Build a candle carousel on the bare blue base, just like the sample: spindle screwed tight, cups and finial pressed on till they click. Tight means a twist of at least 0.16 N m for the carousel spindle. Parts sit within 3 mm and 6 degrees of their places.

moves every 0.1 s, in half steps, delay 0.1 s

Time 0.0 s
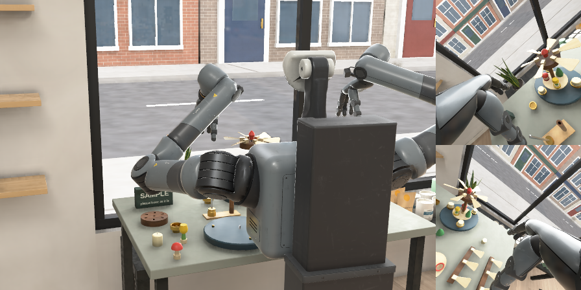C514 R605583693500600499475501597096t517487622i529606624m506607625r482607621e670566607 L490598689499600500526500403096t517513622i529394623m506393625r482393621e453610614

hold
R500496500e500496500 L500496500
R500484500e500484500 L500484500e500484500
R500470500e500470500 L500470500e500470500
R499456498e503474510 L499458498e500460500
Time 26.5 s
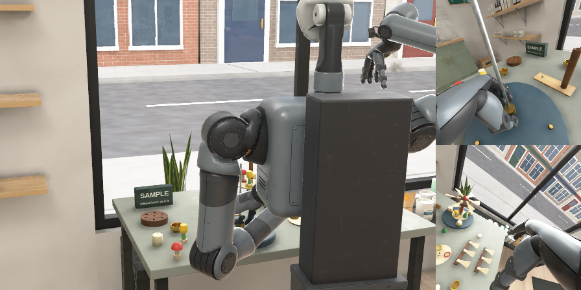C514 R618553675500600499482501598096t517487622i529606623m506607625r482607621e676535583 L514654639499591542600500501033t517478623i526429625m506428624r487460567e497639546

L500500500500502500500t500496500i499505500m500505500
L500500500500504500500i499505500
L499500498500506500500t500501500i499506500m500505500
L497500500500510500500i499506500m500505500
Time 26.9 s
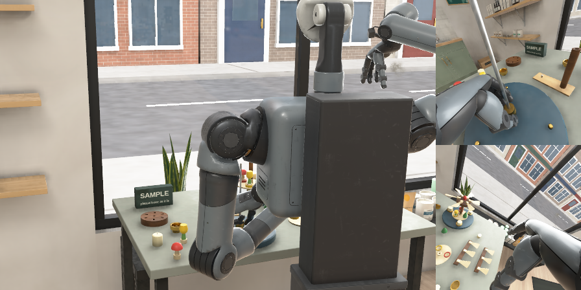C514 R619553675500600499482501598096t517487622i529606623m506607625r482607621e676535583 L515654639500591542600500499026t517476623i525433625m506433624r487460567e496639546

L497500500500516500500i499506500m500505500
L497498500500532500500i499506500m500505500e482496463
L497500500500552500500i499506500m500505500
L496500501502574499500t500492499i500504499m500503499
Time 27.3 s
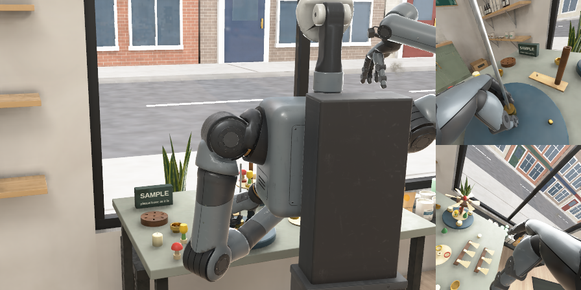C514 R618553675500600499482501598096t517487622i529606623m506607625r482607621e676534583 L514654639508591541598500480023t517478623i525439625m506438625r487460567e490637539

L495500504502594499500t502477494i499511495m500509495r500500497
L497498502502602499500t503465488i499517492m500514492e361436463
L497498502503604500500t504463485i498519491m500515491r500500497
L498498504501604502500t503463486i498522491m500517492r500500497
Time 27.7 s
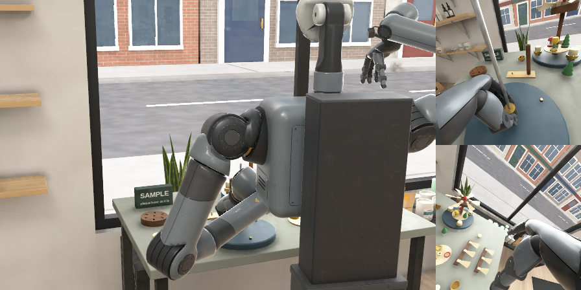C514 R618553675500600499482501598096t517487622i529606623m506607625r482607621e677535584 L515655639533591526563500422018t518474623i525440625m506439624r487460564e462625532

L500498503500604500500m500518492r500500497e368382541
L500498503500596497500m500519491r500500497
L500498503499584498500i498523490r500500497
L501498502500578500500
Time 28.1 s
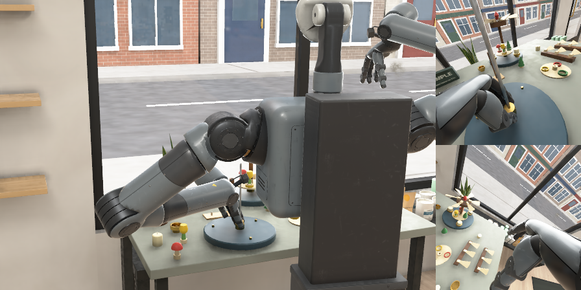C514 R618553675500600499482501598096t517487622i529606623m506607625r482607621e677536584 L515655639542591498494500400018t517473623i525439625m506438625r487460561e439600545

L501498502500572500500r500499497
L498500501500568500500
L498500501500572500500
L501500502500584500500r500499499
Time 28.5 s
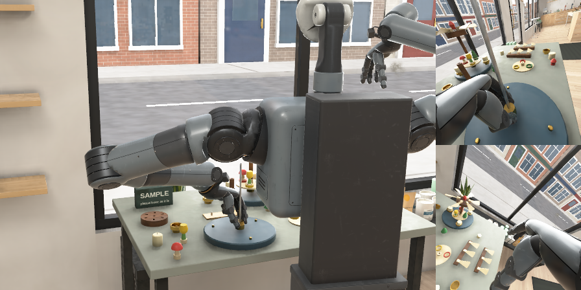C514 R619553675500600499482501598096t517487622i529606623m506607625r482607621e677536584 L515655639534591477443500417017t516473623i525439625m506438625r487459557e435587562

L503500500500594500500
L503500500499600498500
L504500499498604501500
L504500499498606501500
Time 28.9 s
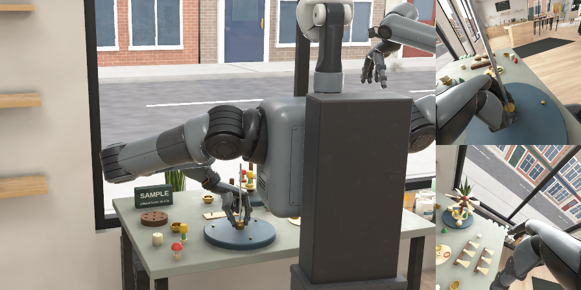C514 R618553675500600499482501598096t517487622i529606623m506607625r482607621e677536584 L515655639512591460404501473017t517472623i525439625m506438625r487458557e445593582

L503500498498606501500e575502601
L505500496501604502500e573488592
Re499498498 L502500496501598502500
L502500496500580500500e557486555
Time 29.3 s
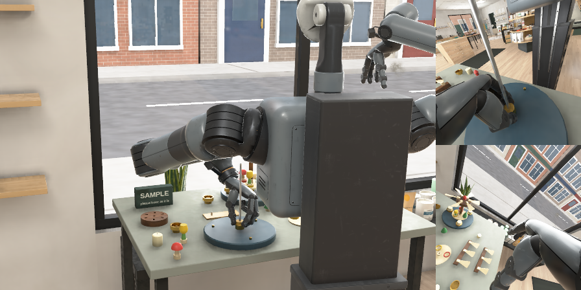C514 R619553675500600499482501598096t517487622i529606623m506607625r482607621e677536584 L515654639480591463413500549017t516473623i525440625m506438625r487458557e460592602

Re500496497 L500500497500556500500e538476539
L499500498500528500500
L498500501500508500500
Lt505466485r500499500
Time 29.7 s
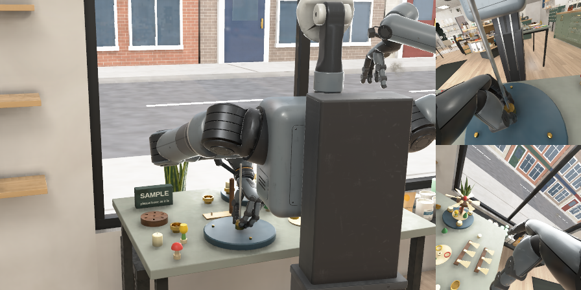C514 R619553675500600499482501598096t517487622i529606623m506607625r482607621e677535584 L515654639468591472435501576017t516473623i525440625m506438625r487458557e465589607

hold
Lt503477492i499515494m500514494
Lt501494499i500504499m500503499r500501500
L498500501500490500500t500501500i500499500m500499500
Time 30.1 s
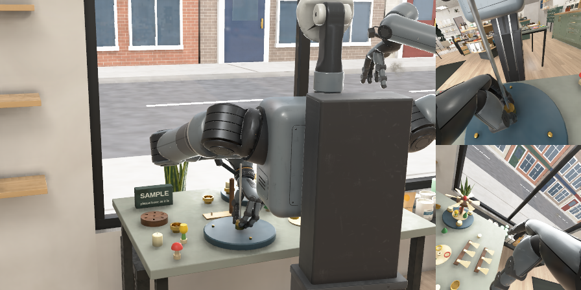C514 R619553675500600499482501598096t517487622i529606623m506607625r482607621e677535584 L515654639468591472435501576018t516473623i525439625m506438625r486457557e465589607

L497500502500464500500t500501500i500499500m500499500
L495502504500436500500t500501500i500498500m500499500e454498467
Re499498498 L494500502500412500500t500502500i500498500m500499500
L494500502500398500500t500506500i501491499m500494499r500501502
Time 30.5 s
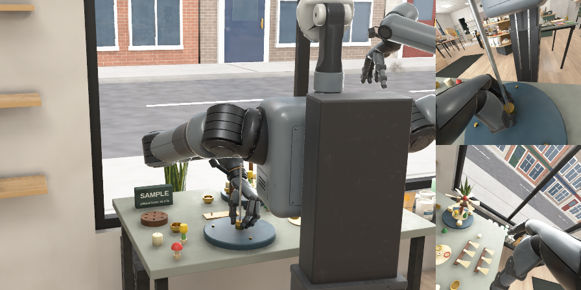C514 R618553675500600499482501598096t517487622i529606623m506607625r482607621e677536584 L514655639481591462410500544024t516476623i525436626m506434626r487458557e457589600

L494498502499392498500i501489499m500492499r500501505
L493498500500392497500t501502500i501493499m500494499r500501505
L494498499500392497500t501499500i500498500m500498500r500501506e427472395
L496498498500396497500i500501500m500501500r500501505
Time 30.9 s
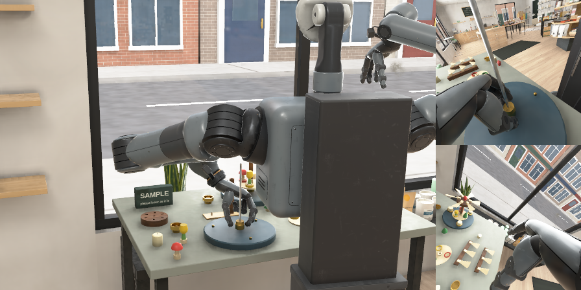C514 R618553675500600499482501598096t517487622i529606623m506607625r482607621e677536584 L514655639513591460406499467036t517479623i526427624m506427625r487459562e441586580

L496498498499408498500r500500504
L496498498502420499500i500501500
L499498498502428499500
L502496496500436497500
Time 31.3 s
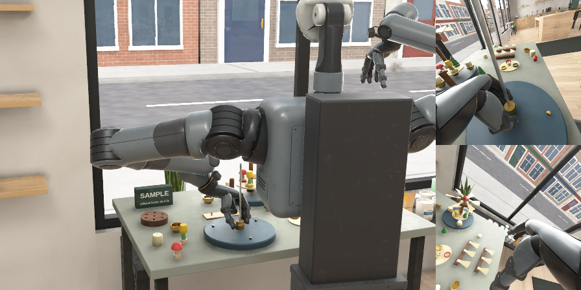C514 R618553675500600499482501598096t517487622i529606623m506607625r482607621e677536584 L514655639532591475441499419033t517479623i526428625m506429625r487460566e434579565

L504496495501442494500e496532435
L504496495502444496500
L504498495502438499500
L502498496502426499500
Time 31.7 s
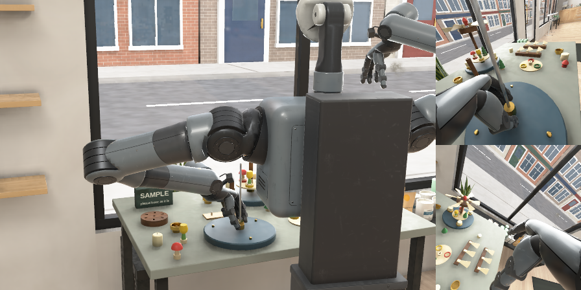C514 R618553675500600499482501598096t517487622i529606623m506607625r482607621e677535583 L514655639540591491480499402033t517479623i526429625m506429625r487459566e434589552

L499498496502416499500
L499498496502404499500
L500498497502396499500
L502498496502392499500e625626482
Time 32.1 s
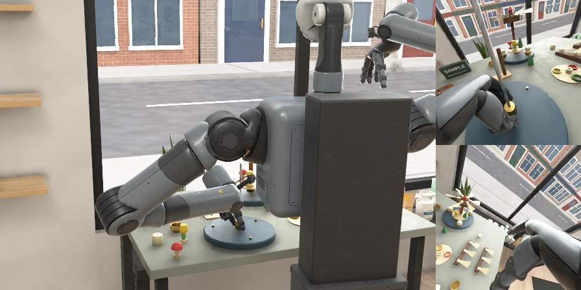C514 R618553675500600499482501598096t517487622i529606623m506607625r482607621e677535584 L514655639537591519546500411033t517478623i526429625m506429625r487459566e451616538

L503498498502392499500
L506498498502392499500e642588537
L506498498500394500500
L506498498500412500500e639546540
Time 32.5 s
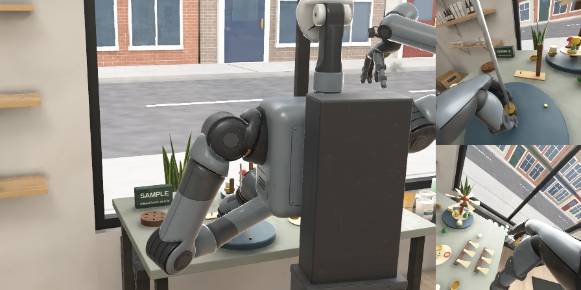C514 R618553675500600499482501598096t517487622i529606623m506607625r482607621e677535584 L514655639512591540595500470033t517479623i526429625m506429625r487459566e480635543

L506498498500436500500e615526525
L502500499500462500500
hold
hold
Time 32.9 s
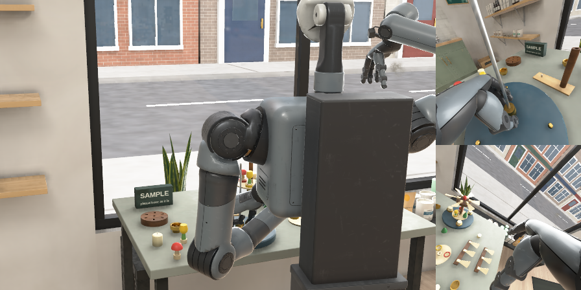C514 R619553675500600499482501598096t517487622i529606623m506607625r482607621e677535584 L515654639500591542600500501033t517479623i526429625m506429625r487459566e496639547

hold
L500500500
hold
Lt500496500i500505500m500505500
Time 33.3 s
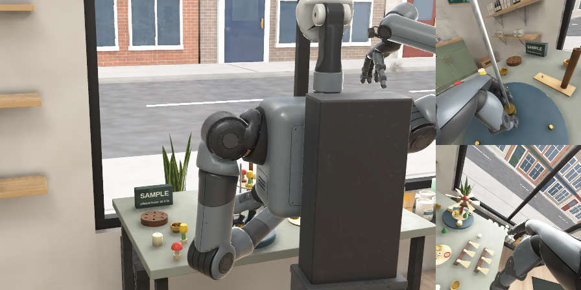C514 R618553675500600499482501598096t517487622i529606623m506607625r482607621e677535584 L515654639500591542600500501033t517479623i526429625m506429625r487459566e496639547

L500500500500502500500
Li500505500m500505500
L499500498500504500500t500501500i500505500m500505500
L497500500500506500500i500505500m500505500
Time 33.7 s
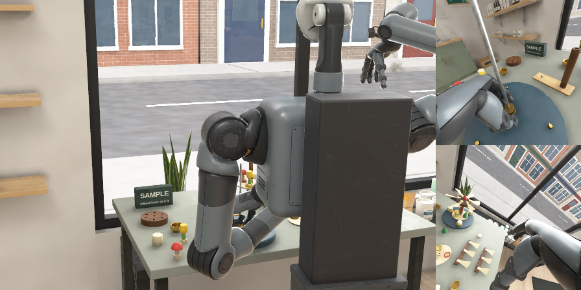C514 R618553675500600499482501598096t517487622i529606623m506607625r482607621e677535584 L515654639500591542600500499025t517476623i525435625m506435625r487459566e495639547

L498500501500512500500i500505500m500505500
L500500500500522500500i500505500m500505500e483498478
L497500500500540500500i500505500m500500499e473494458
L496500501500562500500t500494499i500503499m500503498
